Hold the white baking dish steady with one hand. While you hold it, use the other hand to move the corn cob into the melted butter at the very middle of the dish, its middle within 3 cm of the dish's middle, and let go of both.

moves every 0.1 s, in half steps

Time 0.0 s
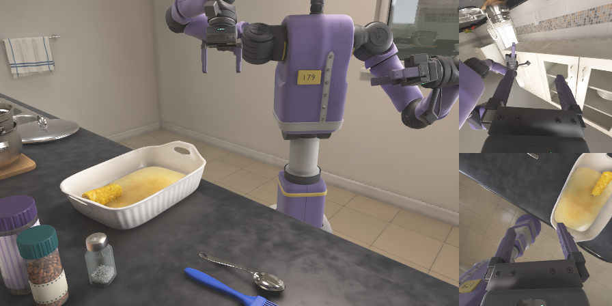C522 R494536457497590457400501509068e463507521 L579537437401507487510464407068e629570485

R502498502 L502498502
R502504502 L502504502
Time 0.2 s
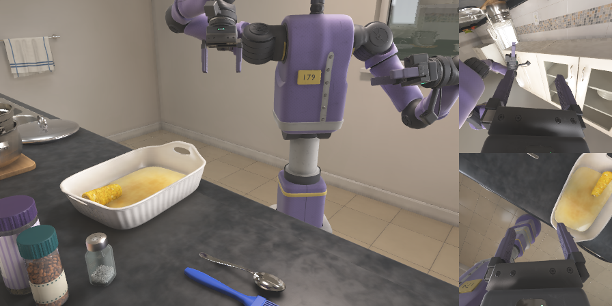C522 R494536457498590457400502509068e463507521 L579537437401507487510464407068e629570485

R502518502e497524494 L502518502e516510504
R500532504e495548489 L502534502e526522505
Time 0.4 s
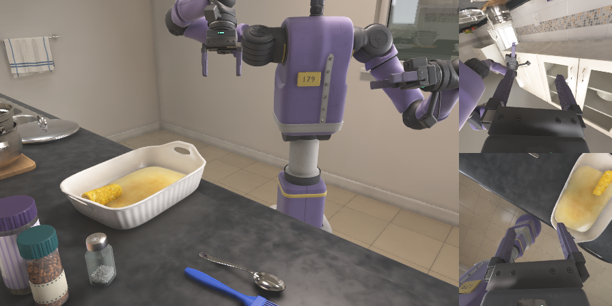C522 R494539457498590457400502509068e463509521 L579540437401507487510464407068e631571486

R500544502e494558487 L502546502e521532507
R502548500e495550491 L502550502e515534508
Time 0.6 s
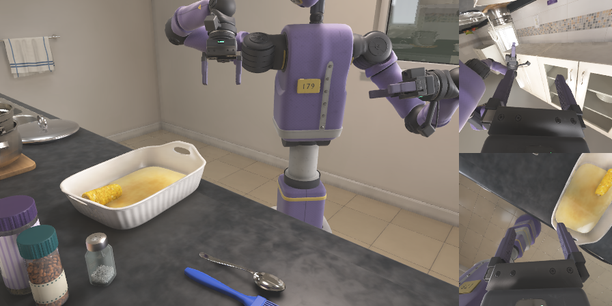C522 R494544457498590457400502509068e462515520 L579545437401507487510464407068e633575487

R502544502e499544494 L502544502e513534506
R500542504502500500500e499542494 L501540504e512534501
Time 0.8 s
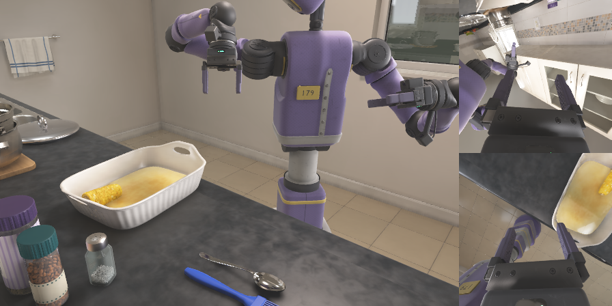C522 R494549457498590457400501509068e462520520 L579550437401507487510464407068e635579488

R500540502e499540492 L501536504e510534499
R502536500e499540490 L501534504e512532497
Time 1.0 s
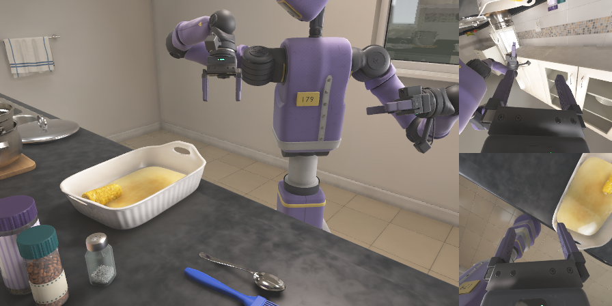C522 R494554456498591458400501509068e462525520 L579555437401507487510464407068e636583488

R502526500e497538488 L502524502e515526494
Le511510495
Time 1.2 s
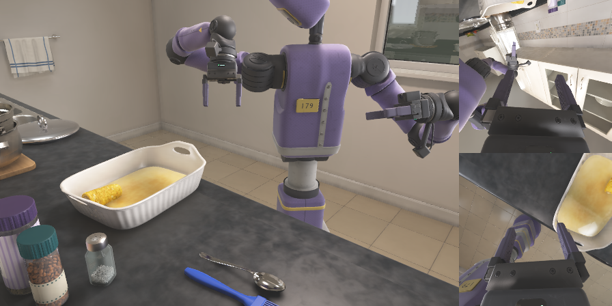C522 R494556456498591458400501509068e462529519 L579557437401507487510464407068e638586488

hold
hold
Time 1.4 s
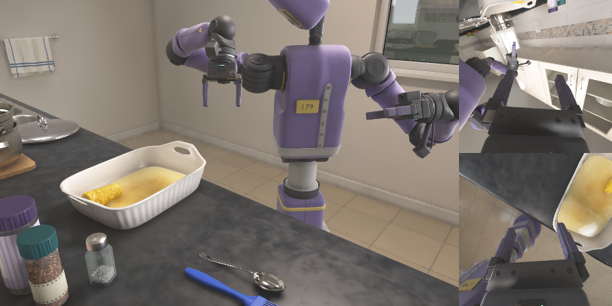C522 R494556456498591458400501509068e462530519 L579557437401507487510464407068e638586487

L501500504
hold
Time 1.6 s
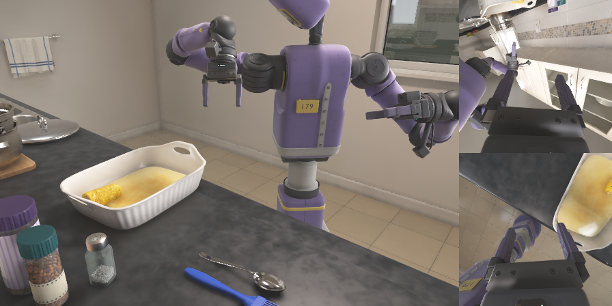C522 R494556456498591458400501509068e462530519 L579557437401507487510464407068e638586488

R498502502 L498502504498500500500
R482506500500504500500 L479506509492504497500
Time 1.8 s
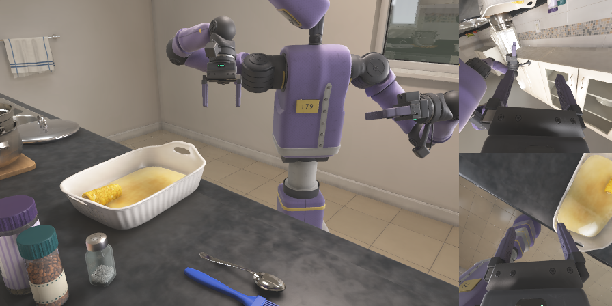C522 R493556456498591458400501509068e462530519 L579557437401507487510464407068e638586488

R464512498502508502500 L457512519485508494500
R448518496502512502500 L436516526475512491500
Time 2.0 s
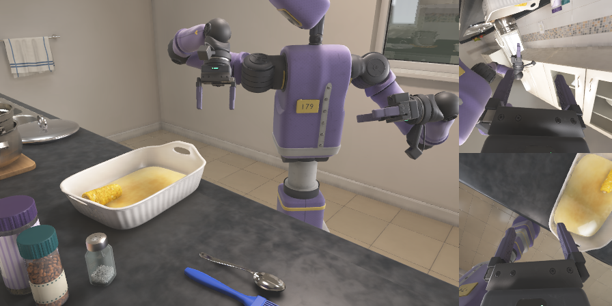C522 R488558455495591459401501513068e463530521 L572559440401509490505456410068e637587487

R438522494500514504500 L424520529471516488500
R434522494500514504500 L420522530469516488500
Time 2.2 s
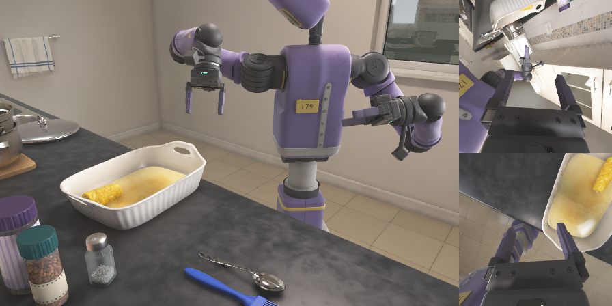C522 R481561454492591459402500518068e464529524 L563561442401513495497446416068e633588485

R434522494500514504500 L419524532469516488500
R434524494500514504500 L419524532469516488500
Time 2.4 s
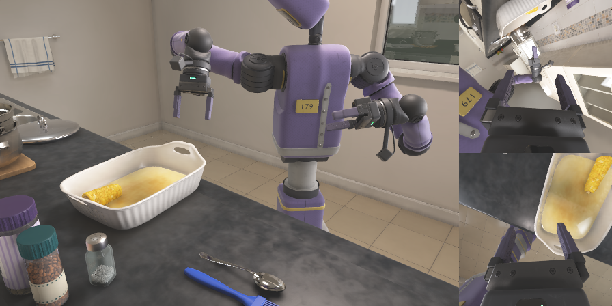C522 R474564453489591460403499523068e465529526 L554564446401517499490437423068e629590482

R436524492500514504500 L422524531469516488500
R436524492500516504500 L422526531469516486500
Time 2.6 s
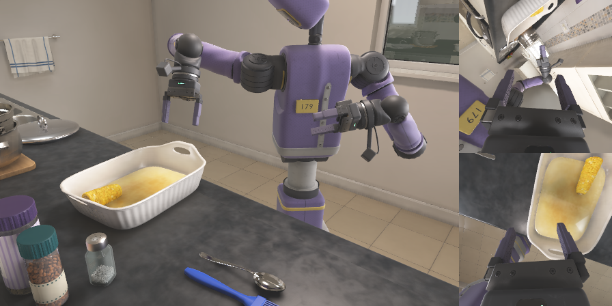C522 R468566452487591460404498527068e465529526 L547566448402520502484431429068e625591479

R436524492500516504500 L422526531469516486500
R436526494500514504500 L422526531469516488500
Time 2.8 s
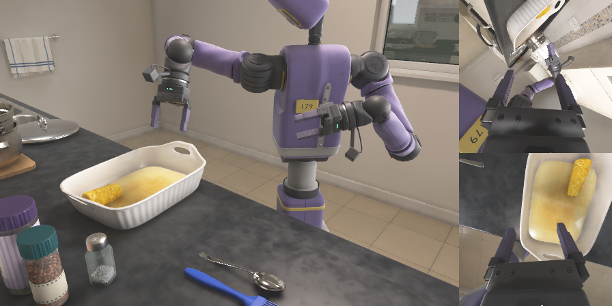C522 R459570451483591462406497534068e465529526 L536570452404527506475423442068e619591476

R436526494501514504494 L422528531469516488472
R438528492501516504500 L422528529469516488500
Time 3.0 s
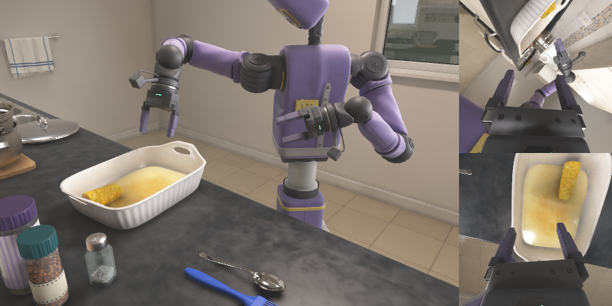C522 R452573450480591463408496539062e464529524 L527573455406532508468418453066e613591473

R441530491500516504500 L424530527469516488500
R440530493500514504500 L424532527469516488500
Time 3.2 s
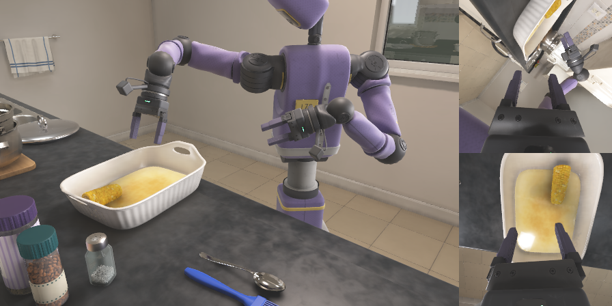C522 R447576449478591464410495543062e463530522 L520576457407536510463415462044e607591471

R442532493500514504500 L424532529467516488500e431494485
R445536491500514504500 L424534527467514488500
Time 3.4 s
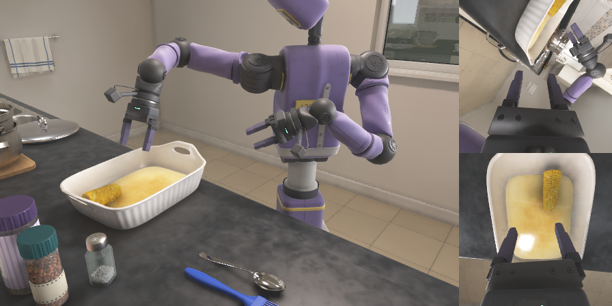C522 R438580448474590466413494549062e462531520 L509580461410543511456413478040e600590469

R447538491500514504500 L426538525469514486500
R451542490500516504500 L431544524469516486500
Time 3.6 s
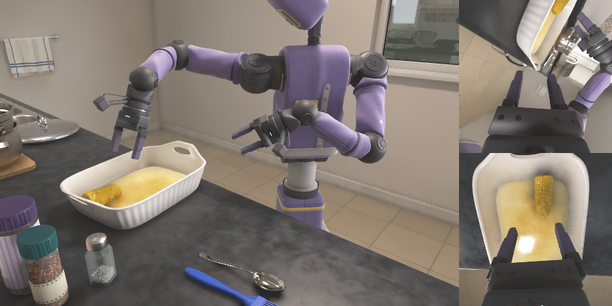C522 R432585447472590467416493553062e461533517 L501585463413548510451414490040e593589468

R459546491500514504500 L435546520471516488500
R473542493500510504500 L448544516479510491500
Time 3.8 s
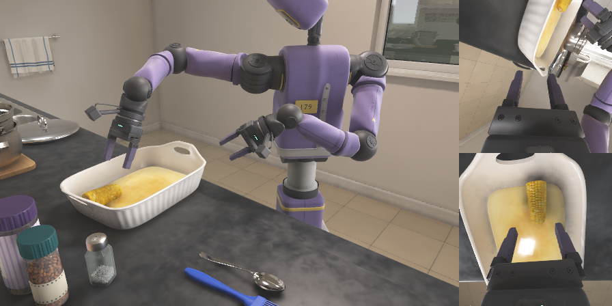C522 R428590446469590469418492557062e460534513 L494590465416553510447415502040e587587468

R485534494 L464538512487506494500
R496516498500502502500 L485522506
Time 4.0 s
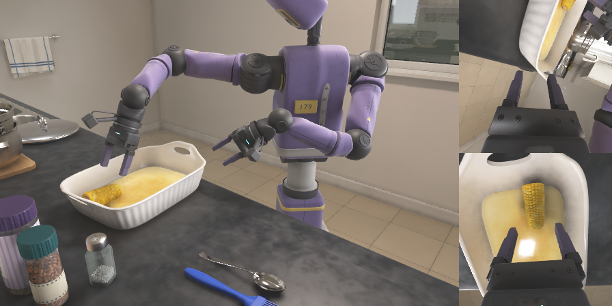C522 R426594445468590470419491558062e460536511 L490594466417555510446416506040e583586468

hold
R504498502 L504500502
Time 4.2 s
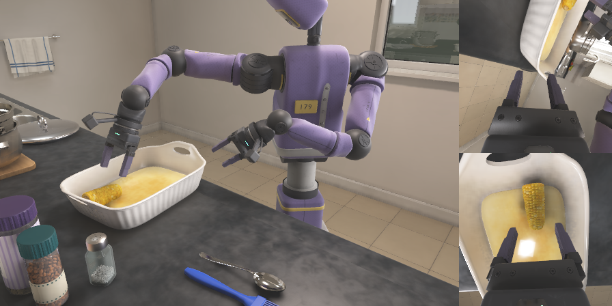C522 R426594445468590470420491559062e460536511 L490594466417555510446416506040e583586469

hold
hold
hold
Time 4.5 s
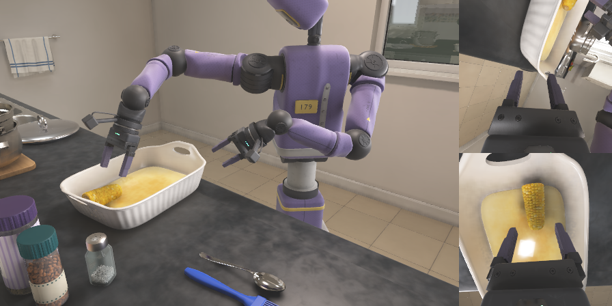C522 R426594445468590470420491559062e460536511 L490594466417555509446416506040e583586469

R506498503 L503496504
R506496503
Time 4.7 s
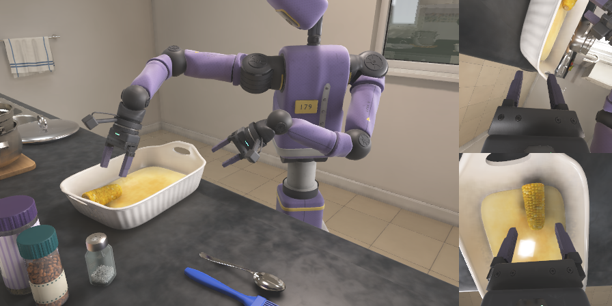C522 R426594445468590470420491559062e460536511 L490594466417555509446416506040e583586469

hold
hold
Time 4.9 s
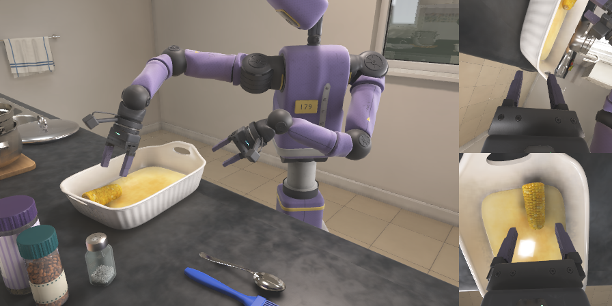C522 R426594445468590470420491559062e460536511 L490594466417555509446416506040e583586469

hold
hold
Le504480480
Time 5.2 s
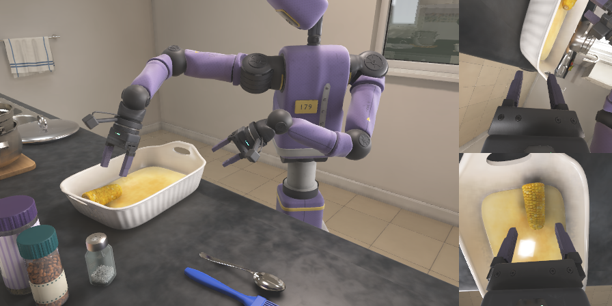C522 R426594445468590470420491559062e460536511 L490594466417555510446416506040e583586469

R503498504 Le508466465
Le508462465
